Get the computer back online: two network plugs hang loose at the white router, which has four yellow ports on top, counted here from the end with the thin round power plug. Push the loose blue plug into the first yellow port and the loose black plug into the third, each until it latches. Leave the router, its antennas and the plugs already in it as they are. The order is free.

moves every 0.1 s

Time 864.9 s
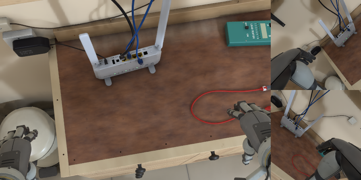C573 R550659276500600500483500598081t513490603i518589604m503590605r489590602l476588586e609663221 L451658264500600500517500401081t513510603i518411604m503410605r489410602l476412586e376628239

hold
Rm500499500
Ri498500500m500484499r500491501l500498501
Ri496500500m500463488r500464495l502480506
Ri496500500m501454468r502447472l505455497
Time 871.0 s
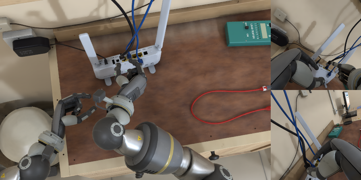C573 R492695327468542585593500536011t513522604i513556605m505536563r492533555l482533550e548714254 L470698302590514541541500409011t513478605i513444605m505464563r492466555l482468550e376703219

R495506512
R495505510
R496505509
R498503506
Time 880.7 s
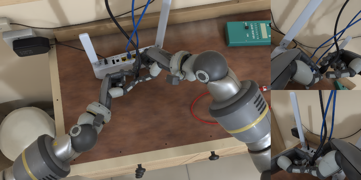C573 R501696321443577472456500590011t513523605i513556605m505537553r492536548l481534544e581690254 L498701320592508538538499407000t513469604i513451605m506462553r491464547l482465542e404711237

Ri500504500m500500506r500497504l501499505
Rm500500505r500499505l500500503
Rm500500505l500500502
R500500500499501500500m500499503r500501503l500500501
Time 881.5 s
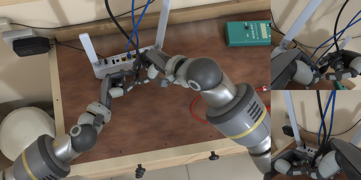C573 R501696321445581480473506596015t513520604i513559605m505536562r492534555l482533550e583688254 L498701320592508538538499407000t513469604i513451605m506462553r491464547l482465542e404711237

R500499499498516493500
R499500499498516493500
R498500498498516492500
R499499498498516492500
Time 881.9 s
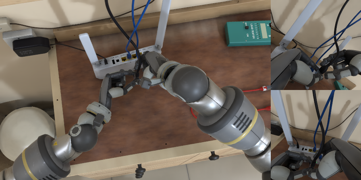C573 R500696320451587490498510599015t513520604i513559605m505536562r492534556l482533550e581686256 L498701320592508538538499407000t513469604i513451605m506462553r491464547l482465542e405711237

R499499499498516493500
R498499499498516493500
R498500499498516492500
R498499499498516492500
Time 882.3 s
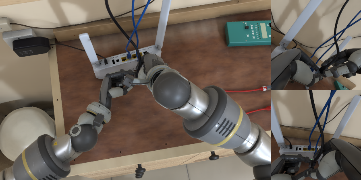C573 R500696320459591498523512597015t513520604i513559605m505536562r492534556l482533550e577686260 L498701320592508538538499407000t513469604i513451605m506462553r491464547l482465542e405711237

R499499499498516492500e486495513
R499499499498516492500
R499500499498516492500
R498500499498516493500
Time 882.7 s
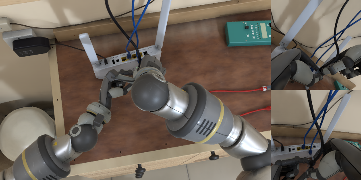C573 R500695320470595504546511588015t513520604i513559605m505536562r492534556l482533550e570684266 L498701320592508538538499407000t513469604i513451605m506462553r491464547l482465542e405711236

R498500499498516493500e483492514
R498499499499516492500e486485515
R498499499498515492500e487479515
R498500499498514493500e492468515 Lt503474487
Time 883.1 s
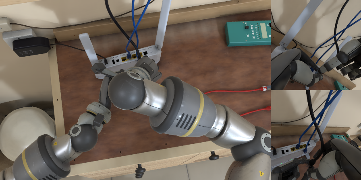C573 R500695320482598508566506575015t513520604i513559605m505536562r492534556l482533550e563679272 L498701320592508538538499407000t513469604i513451605m506462553r491464547l482465542e405711237

R499500500499509496500e497473510
R501500500499504498500
hold
hold
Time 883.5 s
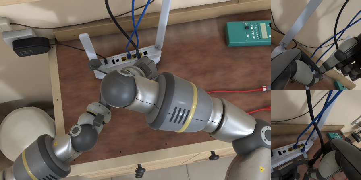C573 R500695320486599508571505570015t513520604i513559605m505536562r492534556l482533550e562672275 L498701320592508538538499407000t513469604i513451605m506462553r491464547l482465542e404711237

R500500501500503502500t500502500i500499500
R501500501499506503500t500501500e500496500
R501501501498507503500t501510498i501491498r500500499l500500499
R501501501498506503500t500501500i500499500r499500500l500501500e500495501
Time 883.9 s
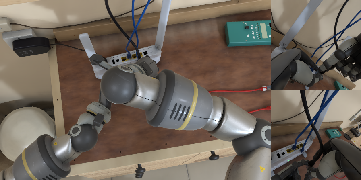C573 R500696320482598507576509564008t513525604i514554604m505536562r492534555l482533550e562671275 L498701320592508538538500407000t513469604i513451605m506462553r491464547l482465542e405711236

R501502501498504502500t500501500i500499500l500500501
Rt501512497i501489497m500500499r500500499l500500499
Rt499499500i499501500m500500501r501500500l500499500
Rt500502500i500499500m500500501
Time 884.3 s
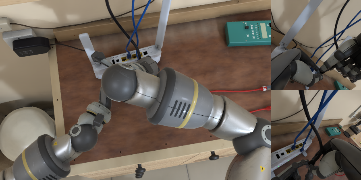C573 R500696320481598506578511562005t512527604i513552604m505536562r492534555l482532550e562670275 L498701320592508538538499407000t513469604i513451605m506462553r491464547l482465542e405711237

Rt502512496i502489496m500500499r500500499l500500499
Rt504527488i505475488m500500497r499500497l501500498
Rt504529485i505474485
Rt504525487i505477487m500500497r500500498l501501498
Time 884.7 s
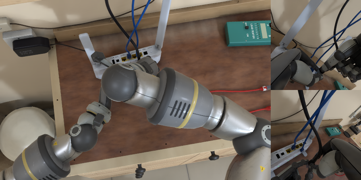C573 R500696320481598506578511562000t513532602i514548603m505536560r491534553l483532548e562670275 L498701320592508538538499407000t513469604i513451605m506462553r491464547l482465542e405711237

Rt502517493i503484493m500500497r500500498l501500498
Rt501511496i502489496r500500498l500500498
Rt501510497i502490497m500500497r500500498l500500498
Rr500500498l500500498
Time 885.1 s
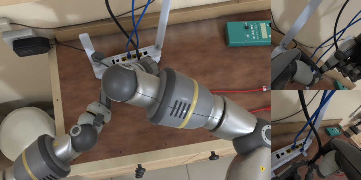C573 R500696320481598506578511562000t513531603i514549604m505537556r492534550l482533545e562670275 L498701320592508538538499407000t513469604i513451605m506462553r491464547l482465542e405711237

Rt502512496i502488496m500500497r500500498l500501498
Ri502487495r500501498
Rt502515494i502486494m500501498
Rt502519492i502483492r500501499l500501499
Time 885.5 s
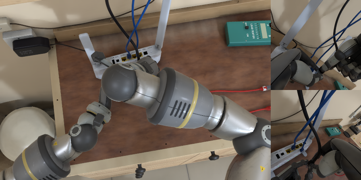C573 R500696320481598506578511562000t513531603i515548604m506537553r492535548l482534544e562670275 L498701320592508538538499407000t513469604i513451605m506462553r491464547l482465542e405711236

Rt502515494i502486494
Rt500505499i499494498
Rt500499500i497500500m500499501l500499501
Ri499501500r500499501
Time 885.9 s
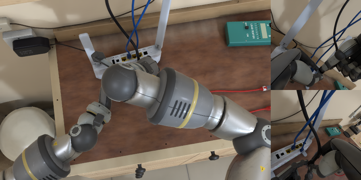C573 R500696320481598506578511562001t513529604i515549605m506537553r492535548l482534543e562670275 L498701320592508538538499407000t513469604i513451605m506462553r491464547l482465542e405711236

Rt500499500i499501500
Ri499501500
Rt500499500
R499502500500502500500
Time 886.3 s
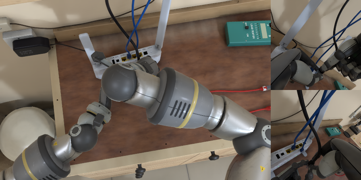C573 R500696320481598506578511562003t512528603i514550605m506536554r492534549l482533544e562670275 L498701320592508538538499407000t513469604i513451605m506462553r491464547l482465542e405711236

R499503500500504500500e499497501
R500503500e500496501
Rt501500500
hold
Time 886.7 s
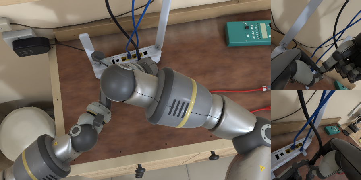C573 R500697320482598507580511560004t512527604i514551605m506537554r492534549l482533544e562669275 L498701320592508538538499407000t513469604i513451605m506462553r491464547l482465542e405711236

Rt501497501i499501501m500500509r500500507l501499506
Ri499498501
Ri500497501
Ri500494500 Lt502474487i506528484
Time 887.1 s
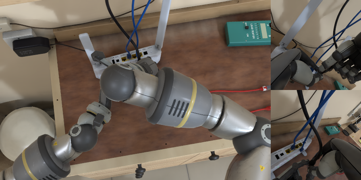C573 R500697320482598507580511559006t513525604i513550606m506536563r492534555l482532550e562669275 L498701320592508538538499407000t513469604i513451605m506462553r491464547l482465542e405711237

Ri501493499
Rt500507498i501492497m500500499
Rt501516495i503484493m500500497r500500498l500501498
Rt502518494i503484492l501500498
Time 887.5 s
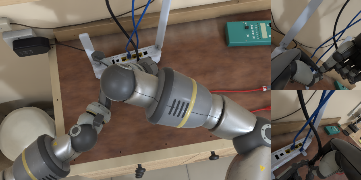C573 R500697320482598507580511559001t512528604i514546605m506537561r492534555l482533549e562669275 L498701320592508538538499407000t513469604i513451605m506462553r491464547l482465542e404711236

Ri503484493m500500497r500500497l501500498
Rt503516495i503483492m500500497l500500498
Rt503519493i503479490r500500498l500500498
Rt502514495i503484493m500500497r500500498l500500498
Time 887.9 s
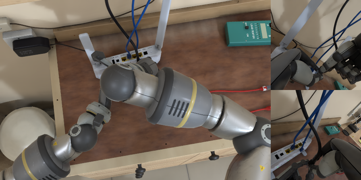C573 R500697320482598507580511559000t512529604i514545605m506537558r492534552l482533546e562669275 L498701320592508538538499407000t513469604i513451605m506462553r491464547l482465542e404711236

Rr500500498l500500498
Rt503515495i503483492m500500497r500500498
Rt503519493i503479489r500500498l500501498
Rt504522490i504476486m500500498r500500498
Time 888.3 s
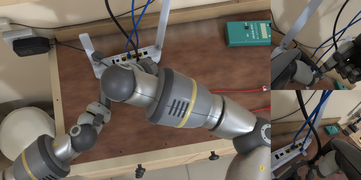C573 R500697320482598507580511559000t513529604i514545605m506537554r492534549l482533544e562669275 L498701320592508538538499407000t513469604i513451605m506462553r491464547l482465542e404711236

Rt504525488i505473484m500501498r500501498
Rt505530484i507470480l500501499 Lt500480492i504522490
Rt505531483i507469479 Lt500493498i501508497
Rr499501499 Lt500501500i499500500
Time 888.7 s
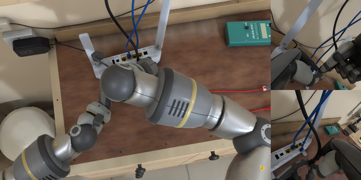C573 R500697320482598507580511559000t513530603i514545605m506538553r492535548l482534543e562669275 L498701320592508538538499407001t513469604i513450605m506462553r491464547l482465542e404711236

Rl500501500 Li500500499
Lt500501500i500500499
Rt505527486i507471482r500501499 Lt500501500
Rt503520492i504478489l500500499 Lt500503500i500498500
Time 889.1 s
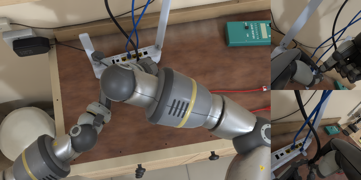C573 R500697320482598507580511559000t513530603i514545605m506538553r491536547l482535543e562669275 L498701320592508538538499407003t514471604i513448605m506462553r491464547l482465542e405711236

Rt502512496i503485494m500500499 Lt500506500i500496500m500501502r500500501l500501502
Ri503484493 Lt499505500i499495500m500501503r501503503
Li499497500m500501506r500502505l501502505
Rl500500501 L499500500i500500501m500500504r500501503l500500503
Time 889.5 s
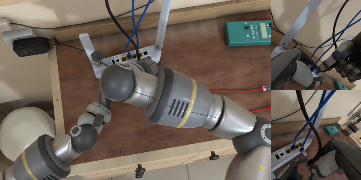C573 R500697320482598507580511559001t514528604i514545605m506538552r492536546l481535542e562669275 L498701320592508538538499407010t513476604i512443605m506463557r492467551l482467546e405711236

L494500498i500501500r500500502l500500502
L489500496m500500502r500500502l500500501
L486500495l500500501e485497495
R500500500500499500500 L486501494m500500502r500500502l500500501
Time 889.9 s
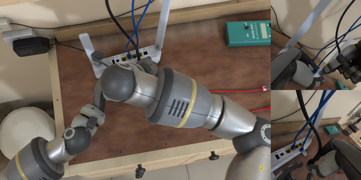C573 R500697320482598507580511560001t515528604i514545605m506538552r492536547l481535543e562669275 L494701318592508538538499407010t513476604i512444605m506464560r492466553l481467548e401711235

R500500501500493500500e507493498 L486502493499498503500m500500502r500500502l501500501
R499500502501486501500e513488496 L486503492497496506500l501500501
R500500502501483501500t500514495m500500501 L487502491495494509500m499500502l500500501
R500501501500482501500 L487505490494492511500r500500501l500500501
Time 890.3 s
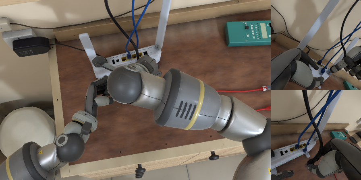C573 R500697321480598504566511574001t515528604i514545605m506538552r492536547l481535543e566666274 L488703315588520543544499410010t513476604i512444605m505464562r492466555l482467549e395708234

R500501501500482501500 L486505490494491512500
R500500501501482501500 L487505489494491512500
R500500502501483501500e513496494 L487505489494491512500e495493504
R499501502501483500500 L488505490494492511500e496493505
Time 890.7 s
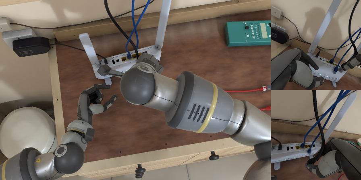C573 R500697321478598499545511589000t515529604i514545605m506538553r492536547l481535543e571666271 L482706310577538552556500417010t513476604i512444605m505464562r492467556l482467549e392705234

R499500502501482500500t498515495i503483492e510503493 L492503494496495507500
R500500502501482501500t499517494i504481491
R500501502501483501500t500511496i502489495
R499501502500483501500t502515494i503486493
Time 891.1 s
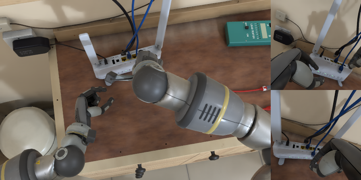C573 R500697322478598495520510597000t513533603i515540604m506538553r492536547l481535543e575667268 L480706309573543553559500419010t513476604i512444605m505464562r492467556l482467549e391704235

R499501501500483501500t499498502i499503502m500499510r500498509l501498507
R500500501500489501500t500501502i500502502
Rt500502501
R500500500500500500500t500505500
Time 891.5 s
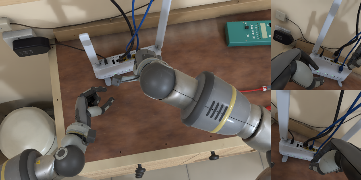C573 R499697322478597492507510599000t513532605i514543605m506537562r492534555l482533550e577667267 L480706309573543553558500419010t513476604i512444605m505464562r492467556l482467549e391704235

R500500500t501512496i502488496m500500499r500500499
Rm500500497r500500497l501500498
Rt500504499i499497499
Rt500502499i498502500m500500497r500500498l500500498
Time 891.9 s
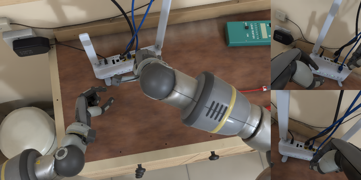C573 R499697322479597492507510599000t512533605i515541605m506537560r492534553l483533548e577667267 L480706309573543553558500419010t513476604i512444605m505464562r492467556l482467549e391704235

Rm499500500r500500501l499500500
Rt501505499i500499500m500500501r500500501l500500501
Rt501505499
Rt501507498i501497499
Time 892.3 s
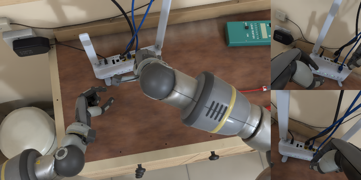C573 R499697322479597492507510599000t512534605i514543605m506537560r492534553l482533549e577667267 L480706309573543553558500419010t513476604i512444605m505464562r492467556l482467549e391704235

Rm500500499r500500499l500500499 Lt500501500
R500499499503504503500t501502499i500498499 L493497497502503496500
R499498498506509507500t500494500i499506501m500500501r500500501l500500501 L486493494505506491500
R498498496507512509500t500488500i498513500m500500503 L481490492507508489500
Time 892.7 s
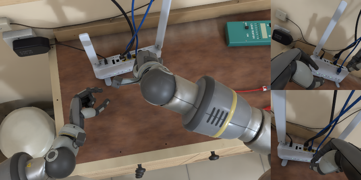C573 R499697322472596499515505599000t512531604i514546606m506537560r492534553l482533549e579668266 L477704308580534550554499416011t513477604i512444605m505464562r492467556l482467549e387704231

R499498497508513509500t500489500i498513500r500500502 L481490492507509488500
R500498498508514509500l500500501 L481490492507509488500
R499499497508514508500r500500501 L482490492506509489500e479497476
R498499497508513508500t501499500 L487493494504506492500e486496485
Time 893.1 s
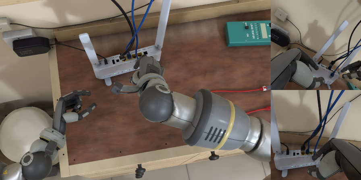C573 R498696321462591517535497594012t512522604i513557606m506537562r492534555l482533550e580671263 L469699304589516542542500409011t513477604i512444605m505464562r492467556l482467549e377704221

R498499497508513509500 L495498498502503497500e494499493
R499499497508513509500 Le499501498
R498498497508513509500
R498498497508513509500
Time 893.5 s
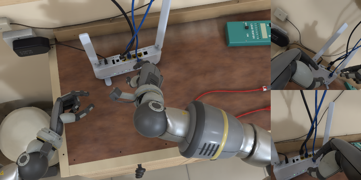C573 R497695321455582536553492585012t513522604i513557606m506537562r492534555l482533550e580675262 L469699304590514541541500409011t513477604i512444605m505464562r492467556l482467549e376703219

R498499497508513508500
R498499497508513508500 L500500500
R498499497508513509500e491509503
R497499498508513509500
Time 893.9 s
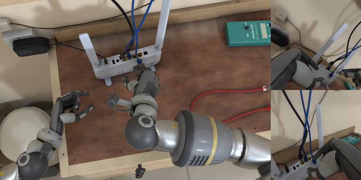C573 R496694320454570554569491572012t513522604i513557606m506537562r492534555l482533550e577680263 L469699304590514541541500409011t513477604i512444605m505464562r492467556l482467549e376703219

R497499499508513509500
R496501502508513508500
R496502505508514508500
R495503508508514509500
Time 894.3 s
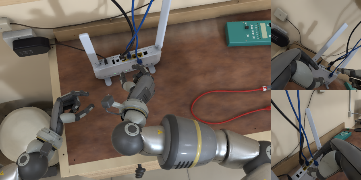C573 R495694322458558570583493555012t513522604i513557606m506537562r492534555l482533550e571686265 L469699304590514541541500409011t513477604i512444605m505464562r492467556l482467549e376703219

R494503510508513509500
R493504510508513508500
R493504510508513508500e476520501
R494504511506509506500e480519498
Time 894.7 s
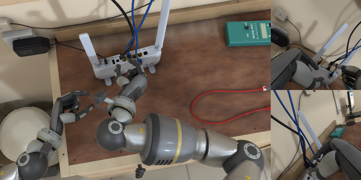C573 R492695327466544583592499539012t513522604i513557606m506537562r492534555l482533550e561693266 L469699304590514541541500409011t513477604i512444605m505464562r492467556l482467549e376703219

R496505512503505503500e486514498
R496506512e490509499
R495506511e492508498
R497504508
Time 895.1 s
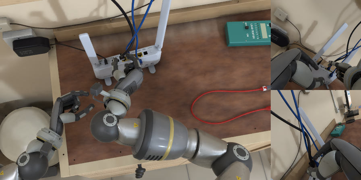C573 R490697332467542585593500536012t513522604i513557606m506537562r492534555l482533550e556698265 L469699304590514541541500409011t513477604i512444605m505464562r492467556l482467549e376703219

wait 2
Rt500501500i500499500
Rt500505500i500495500
hold
Rt500505500i501494500
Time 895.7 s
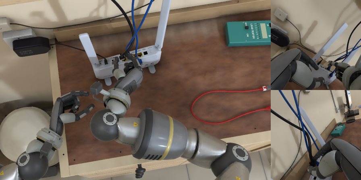C573 R490697332467542585593500536007t513526604i513553606m506537562r492534555l482533550e556698265 L469699304590514541541500409011t513477604i512444605m505464562r492467556l482467549e376703219

Rt500504500i501494500
Rt500504500i501494500
Rt500508498i501491497m500500499
Rt502519492i503481491m500500497r500500498l501500498
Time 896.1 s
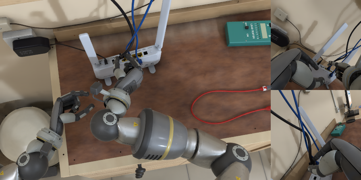C573 R490697332467542585593500536003t513527605i513549606m506537562r492534555l482533550e556698265 L469699304590514541541500409011t513477604i512444605m505464562r492467556l482467549e376703219

Rt504529486i506473485
Rm500500497r500500497
Rt504528486i506473485m500500497l500500498
Rr500500498
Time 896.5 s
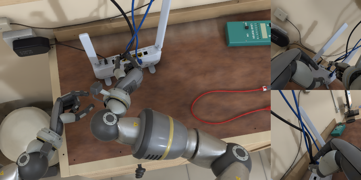C573 R490697332467542585593500536001t513529604i513549605m506537558r492534552l482533548e556698265 L469699304590514541541500409011t513477604i512444605m505464562r492467556l482467549e376703219

Ri506472485m500500497r500500498l500500498
hold
Rm500500498r500500498l500501498
Rm500500498r500500498
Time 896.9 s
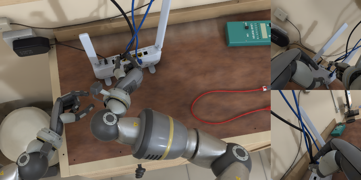C573 R490697332467542585593500536001t513529604i513549605m506537556r492534550l482534545e556698265 L469699304590514541541500409011t513477604i512444605m505464562r492467556l482467549e376703219

hold
Rt503527487m500500498r500501498l500501498
hold
hold
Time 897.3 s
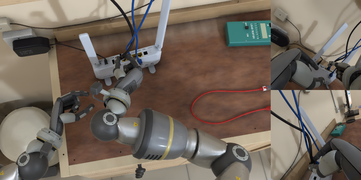C573 R490697332467542585593500536001t513529604i513549605m506537553r492535548l482535543e556698265 L469699304590514541541500409011t513477604i512444605m505464562r492467556l482467549e376703219

R503499493494497498500e504503497
R506498486488493495500m500501499r499501499e507504494
R508497484485492493500
R507497484485492493500
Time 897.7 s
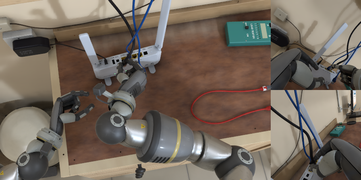C573 R492697327464556575590500543001t513529604i513549605m506538552r491535547l482535543e558699264 L469699304590514541541500409011t513477604i512444605m505464562r492467556l482467549e376703219

R506497486486492493500
R507498488487491493500
R506499493492487495500 L500500500
R505499497497484498500
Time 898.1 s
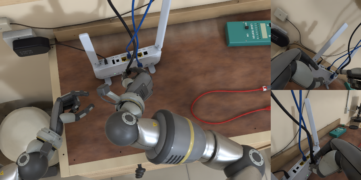C573 R495696322460571559583500556002t513529604i513549605m506538552r491535547l482535543e564695263 L469699304590514541541500409011t513477604i512444605m505464562r492467556l482467549e376703219

R504500499499482499500
R504499501499482499500e527488489
R504500501500482499500e526487489
R503500501500482499500e525488488
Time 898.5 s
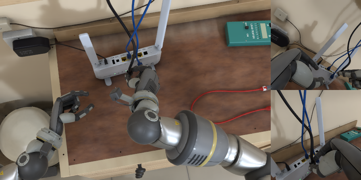C573 R496696321448572546565499576002t513529604i513549605m506538552r491535547l482535543e575691258 L469699304590514541541500409011t513477604i512444605m505464562r492467556l482467549e376703219

R503500501499482499500
R503499501500482499500
R504500501500482499500
R504500501499482499500
